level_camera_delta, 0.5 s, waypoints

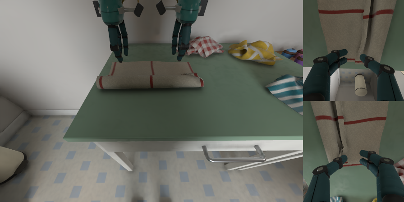R 95 155 359, 0 100 0, 0 0 100, 29, tips 0 -24 145, 12 23 147, -12 23 147. L -106 157 357, -1 100 1, 0 1 -100, 30, tips 0 24 146, 12 -23 147, -12 -23 147. Base. Head 0 49. Camera 1041, 0 75 66, 100 0 0

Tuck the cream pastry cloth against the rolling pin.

R500500500500500500471t500563485i500486509m500487509 L500500500500500500501t500500500i500500500m500500500 B500500500 E499500
